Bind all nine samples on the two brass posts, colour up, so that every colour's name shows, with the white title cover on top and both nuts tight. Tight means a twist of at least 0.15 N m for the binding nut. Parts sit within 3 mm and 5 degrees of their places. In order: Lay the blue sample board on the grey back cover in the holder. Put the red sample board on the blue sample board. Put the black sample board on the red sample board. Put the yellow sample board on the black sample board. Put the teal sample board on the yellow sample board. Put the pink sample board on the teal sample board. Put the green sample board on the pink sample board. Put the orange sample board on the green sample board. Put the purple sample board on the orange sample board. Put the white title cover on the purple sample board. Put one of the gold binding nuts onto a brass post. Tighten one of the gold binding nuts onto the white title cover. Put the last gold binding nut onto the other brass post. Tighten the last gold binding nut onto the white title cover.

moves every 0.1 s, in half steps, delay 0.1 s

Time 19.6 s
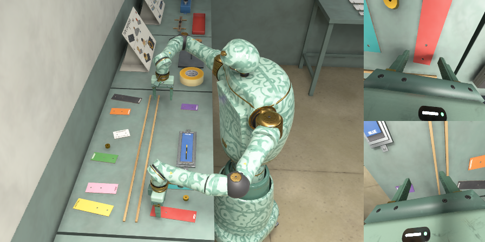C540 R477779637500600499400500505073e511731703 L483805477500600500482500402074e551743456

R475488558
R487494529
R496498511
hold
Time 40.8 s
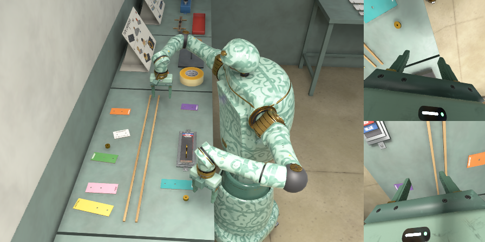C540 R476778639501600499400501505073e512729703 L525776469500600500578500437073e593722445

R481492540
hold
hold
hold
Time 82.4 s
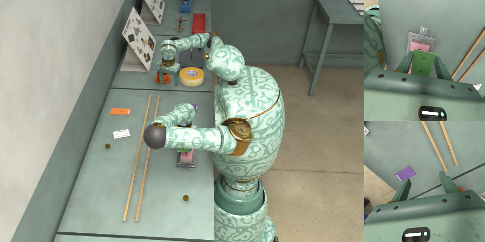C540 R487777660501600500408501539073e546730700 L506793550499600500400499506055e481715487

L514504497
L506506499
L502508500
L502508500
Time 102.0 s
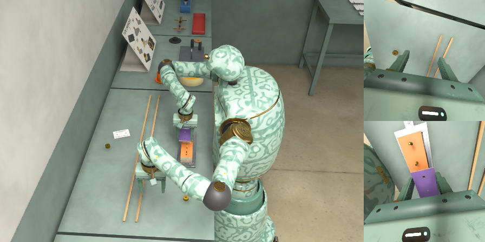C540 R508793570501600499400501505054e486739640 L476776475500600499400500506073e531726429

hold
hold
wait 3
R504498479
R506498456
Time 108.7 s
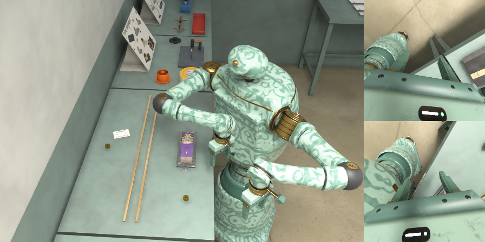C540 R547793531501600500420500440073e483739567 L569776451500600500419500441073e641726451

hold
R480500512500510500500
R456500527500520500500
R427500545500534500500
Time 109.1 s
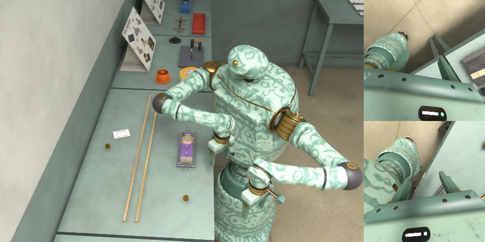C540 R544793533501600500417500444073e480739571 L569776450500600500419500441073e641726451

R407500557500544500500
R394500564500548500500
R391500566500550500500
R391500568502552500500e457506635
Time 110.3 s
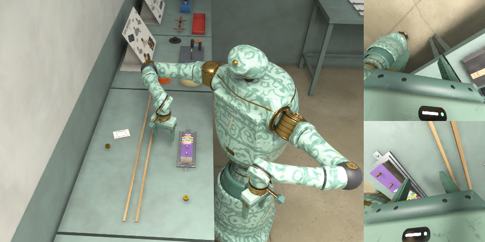C540 R481793570501600500409501541073e465739641 L569775451500600500419500441073e641726451

R389500567500552502500
R391500566500550502500
R389500567500550502500
R388502565500550502500
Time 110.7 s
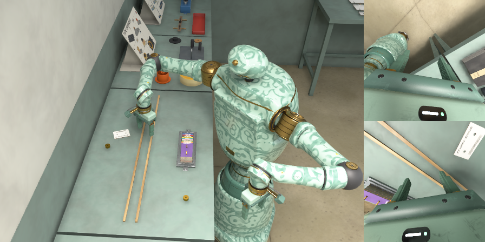C540 R455794586500600499434501575073e471738657 L569775451500600500419500441073e641726451

R390508565500550502500
R400530561500546502500
R414550552500540502500
R443554534500526502500
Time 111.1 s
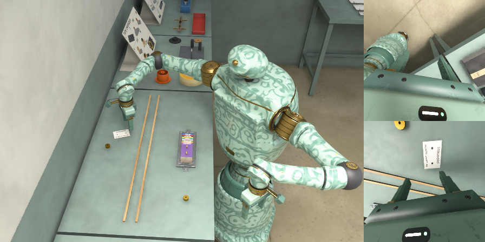C540 R433798599500600499463501593073e473740659 L569775451500600500419500441073e641726451

R473546516500514502500
R491526504
hold
hold
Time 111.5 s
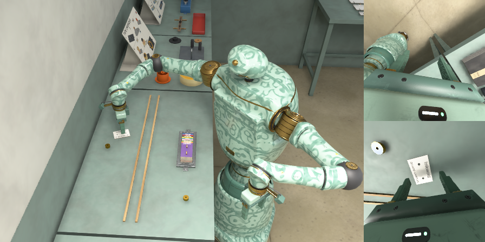C540 R427806602500600500472500596073e472742658 L569775451500600500419500441073e641726451

R500500500
hold
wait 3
R498512492
R495526487500498498500
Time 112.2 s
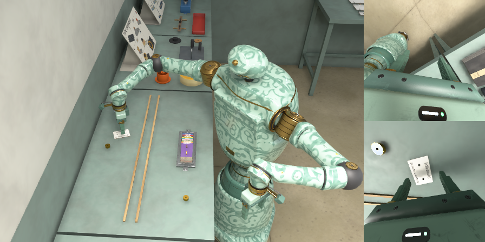C540 R427807602499600500472500596073e472742658 L569775451500600500419500441073e641726451

R496532489
R499530496
R502522500
R502514500
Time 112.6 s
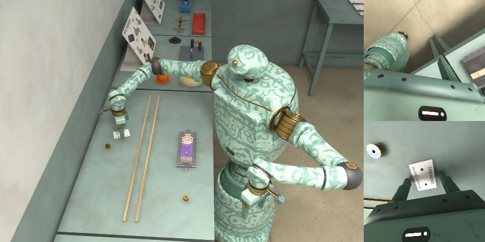C540 R427813600500600500471500596073e471745656 L569775451500600500419500441073e641726451

hold
hold
hold
R500498500500500502460
R500498500500500502460
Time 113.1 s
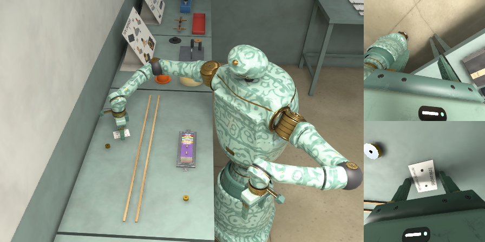C540 R427814600500600500471500596073e471745655 L569775451500600500419500441073e641726451

R500500500500500500460
R500500502500500500490
R500500502500500500490
R500498500500500500490
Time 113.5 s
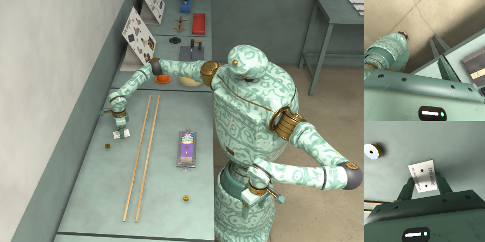C540 R427814600500600500471500596054e471745656 L569775451500600500419500441073e641726451

hold
hold
hold
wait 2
R504476501
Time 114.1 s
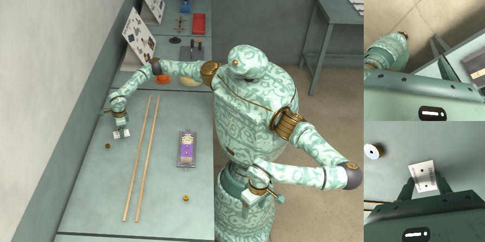C540 R426814600500600500471500596054e471745655 L569775451500600500419500441073e641726451

R510450498500496500500
R536430485500482500500
R565422469500468500500
R588430458502458498500
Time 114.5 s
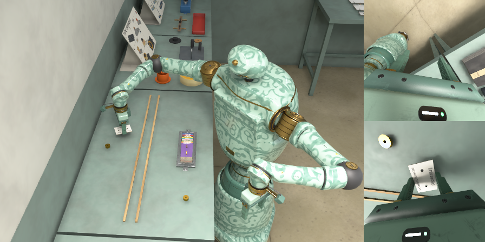C540 R431803598499600499463500593054e472742657 L569775451500600500419500441073e641726451

R603446453502452498500
R612470449500448498500
R616488446500444498500
R617496444502442498500e482494469
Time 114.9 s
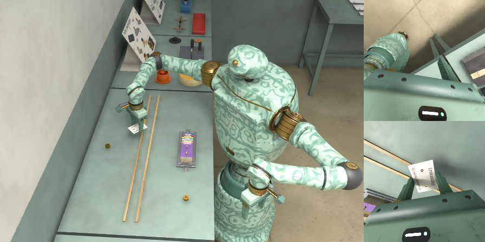C540 R456793586499600500429500571054e471739657 L569775451500600500419500441073e641726451

R617498444502442498500e477498456
R617500444500444498500e475504446
R620500446499444496500
R616500446500444498500
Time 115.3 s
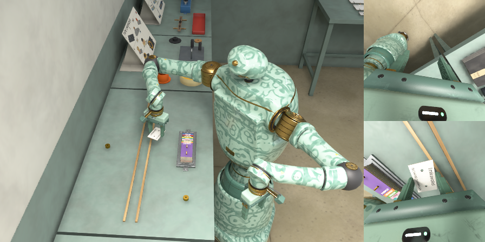C540 R480793575500600500407500537054e466739646 L569775451500600500419500441073e641726451

R608500450500448498500
R584500461500460498500
R558498474500472498500
R530500488500486498500
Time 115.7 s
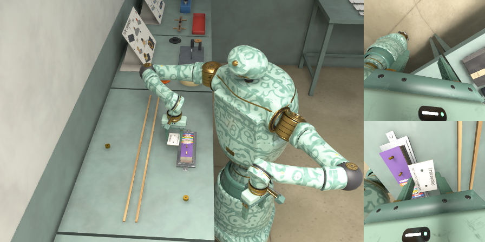C540 R498793567500600500400500507054e463740630 L569775451500600500419500441073e641726451

R511500496
hold
hold
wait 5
R514498489
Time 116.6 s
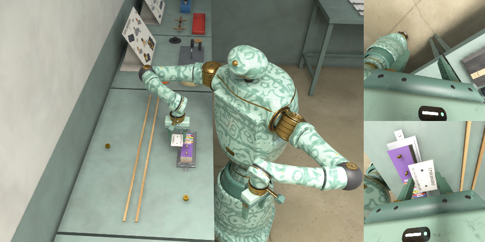C540 R499793566501600500400501506054e462740628 L569775451500600500419500441073e641726451

R528498478
R540500468
R544502463498498498500
R538502468
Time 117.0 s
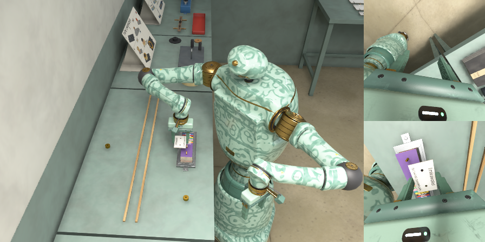C540 R505793561500600500400500506054e462741617 L569775451500600500419500441073e641726451

R528504476
R516506487
R509506494
R504506499
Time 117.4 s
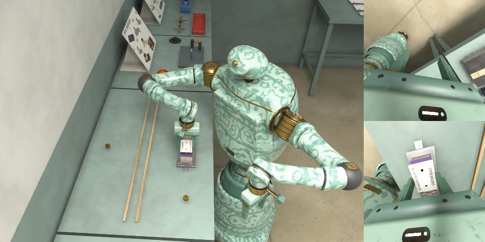C540 R510794557501600499400501505054e463743612 L569775451500600500419500441073e641726451

R502508500
R500508500
R500510500
R500518502
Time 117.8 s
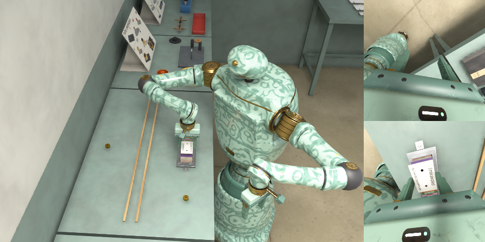C540 R511796556501600499400501505054e463744611 L569775451500600500419500441073e641726451

R500524502
R500520502
R500512500
hold
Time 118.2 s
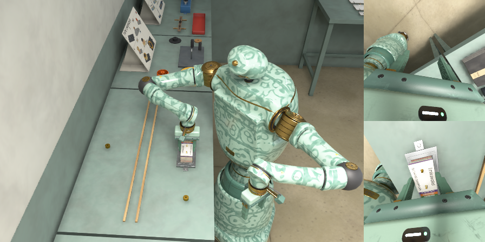C540 R511800556501600499400501505054e463746612 L569775451500600500419500441073e641726451

R502502500
hold
hold
R500500500500500500500
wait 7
R500500500500500500519
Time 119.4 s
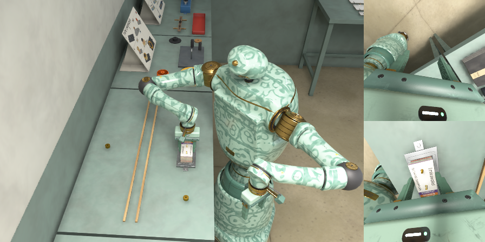C540 R511800556501600499400501505054e463746612 L569775451500600500419500441073e641726451

hold
hold
hold
R502494502
R502474498500498500500
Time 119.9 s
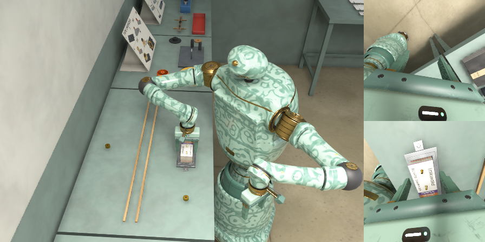C540 R511801556501600499400501505073e463746612 L569775451500600500419500441073e641726451

R501460485500488500493
R500466447500462500500
R498482409500438500491
R496492389500426500500
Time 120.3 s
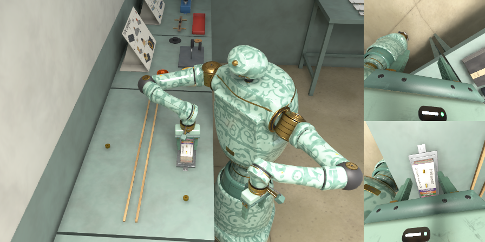C540 R511795552501600499400501493066e463742607 L569775451500600499419500441073e641726451

R497496384500422502493
R497498384498422502500
R497500384498420500493
R497502382498420500500
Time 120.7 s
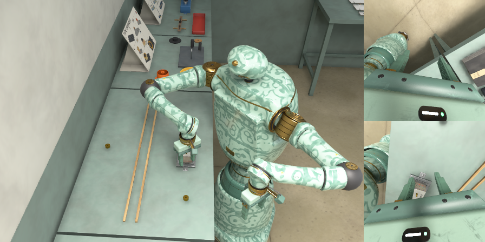C540 R510794525501600500423501436044e471734583 L569775451500600499419500441073e641726451

R497508384498422500500
R499528390498426500500e560510421
R497548405498436500500
R498552439498458500500
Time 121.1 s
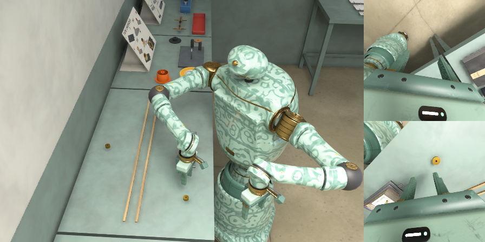C540 R510798501501600501468501405044e484734566 L569775451500600499419500441073e641726451

R498544470496478501500
R498526490
hold
hold
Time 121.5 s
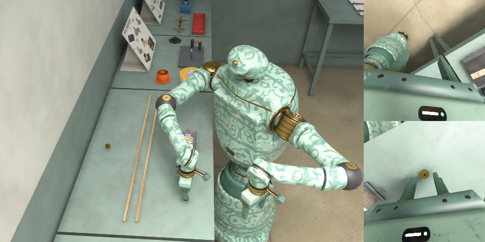C540 R509805495501600500483500402044e487738563 L569775451500600500419500441073e641726451

hold
hold
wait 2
R500514502
R500526502
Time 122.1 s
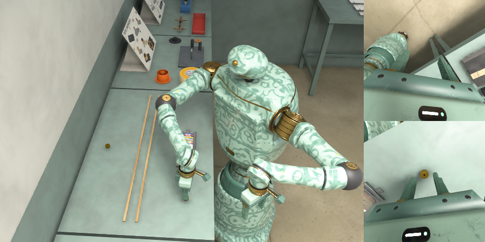C540 R509805495501600499482499402044e487738563 L569775451500600500419500441073e641726451

R500532502
R502530502
R502522502
R500512500
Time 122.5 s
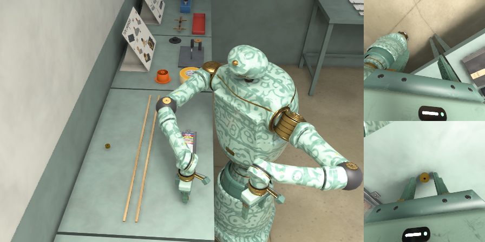C540 R509812495501600499482499402044e487741563 L569775451500600500419500441073e641726451

R500506500
hold
hold
R500498502500500500460
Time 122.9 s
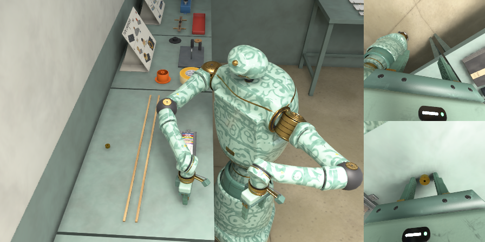C540 R509813495501600499482499402044e487743563 L569775451500600500419500441073e641726451

R500498502500500500460
R500498500500500500465
hold
hold
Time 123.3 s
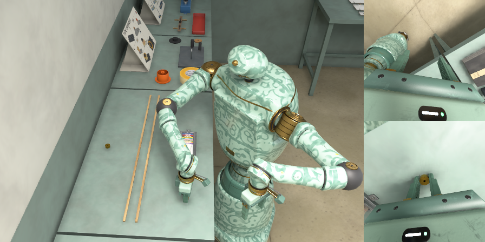C540 R509813495501600499482499402023e487743563 L569775451500600500419500441073e641726451

hold
R501476504
R500452510500494500500
R499432537500478500500
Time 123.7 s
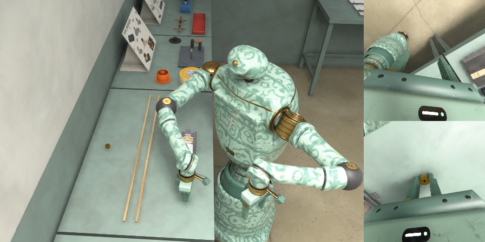C540 R509809496501600499484499401023e486739564 L569776451500600500419500441073e641726451

R499426567502462500500
R498432594502448500500
R497446611502436500500e443456581
R497468619502430500500e446468588
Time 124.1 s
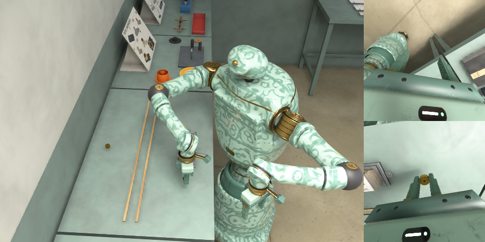C540 R509795513501600498519498402023e475728577 L569776451500600500419500441073e641726451

R496484623504428499500e454474589
R498494623504430501500e461478589
R498496615502434502500
R499498590502448500500
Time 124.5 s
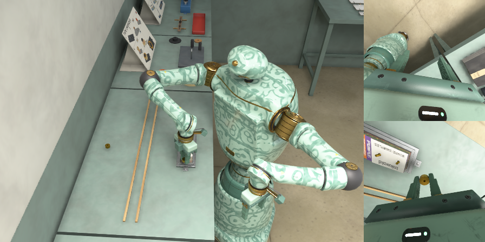C540 R508793535500600499560499420023e468725592 L569776451500600500419500441073e641726451

R500498559504464499500
R500500531504482499500
R500500510502494500500
hold
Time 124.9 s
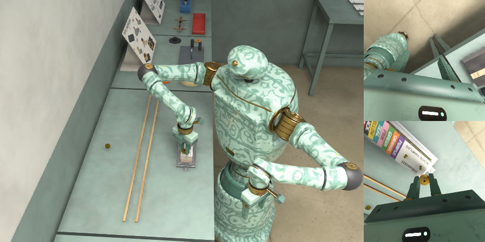C540 R508793546501600500576499435023e465722602 L569775451500600500419500441073e641726451

hold
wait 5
R506500511
R510500520
R513502524
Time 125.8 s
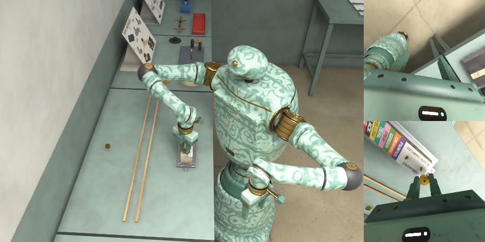C540 R509793548501600500576499435023e464722603 L569776451500600500419500441073e641726451

R513506522
R507508515
R504506507
R500506502
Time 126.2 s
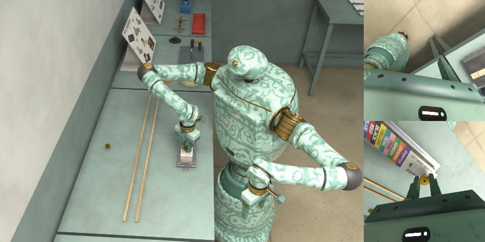C540 R510794551501600500576499435023e464723604 L569775451500600500419500441073e641726451

R500508500
R500508500
R502508500
R502510502
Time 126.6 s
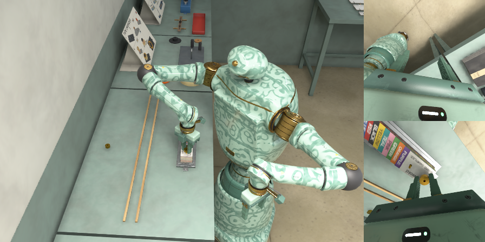C540 R511796551501600500576499435023e464724604 L569775451500600500419500441073e641726451

R500510502
R500508502
R500504500500508500500
R502502500500546500500
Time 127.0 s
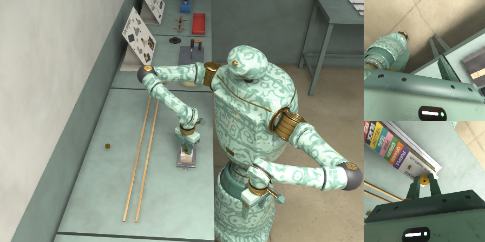C540 R511798551501600500575499433023e464726604 L569775451500600500419500441073e641726451

R502500500500590500500
R500500500500612500500
R500500500500616500500
R500500500500616500500
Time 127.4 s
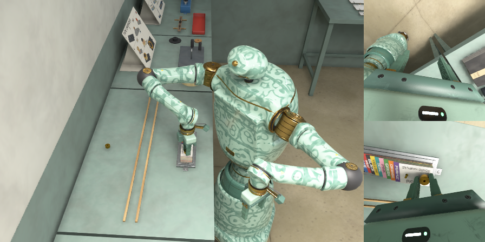C540 R511798551501600500512500401023e463731605 L569775451500600500419500441073e641726451

R502500500500616500500
R500500500500616500500
R500500500500616500500e501542504
R500500500500616500500
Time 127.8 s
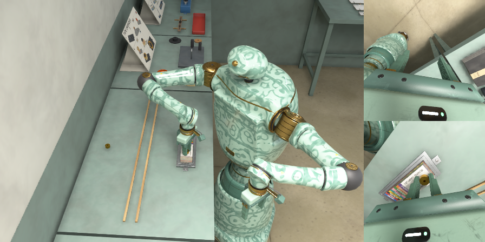C540 R510798550501600500433501425023e463739606 L569775451500600500419500441073e641726451

R500500500500616500500
R500500500500616500500
R500500500498616500500
R500500502498616500500
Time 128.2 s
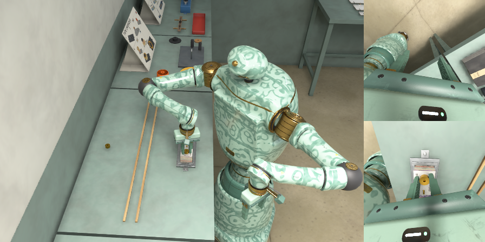C540 R510798550501600500400501500023e464746606 L569775451500600500419500441073e641726451

R500500502500616500500
R500500502500616500500e511544502
R500500502500616500500
R502500502500616500500e506522501
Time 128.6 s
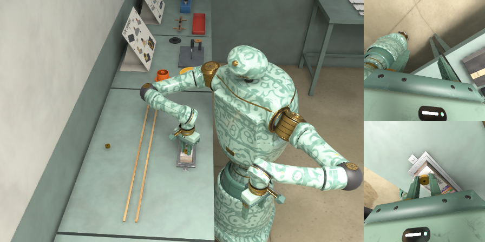C540 R510798550500600500426501568023e465752607 L569775451500600500419500441073e641726451

R502500502500616500500e500504500
R500500502498614500500e498498502
R500500502498616500500e498498502
R500500502498616500500e498496502
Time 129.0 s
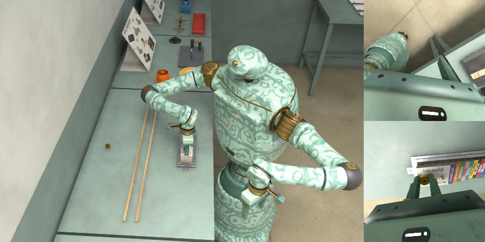C540 R510798551500600500513500599023e466755607 L569776451500600500419500441073e641726451

R500500502498616500500e498498502
R500500502498616500500e502508502
R502500500498616500500
R502500500498616500500
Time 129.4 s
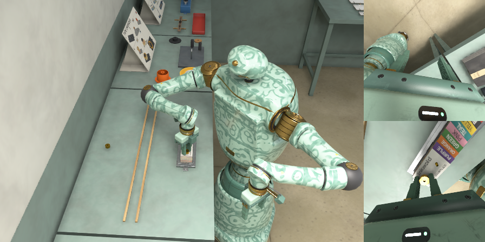C540 R510798551500600500582500557023e466757607 L569775451500600500419500441073e641726451

R502500500498608498500
R502500500498570498500
hold
hold
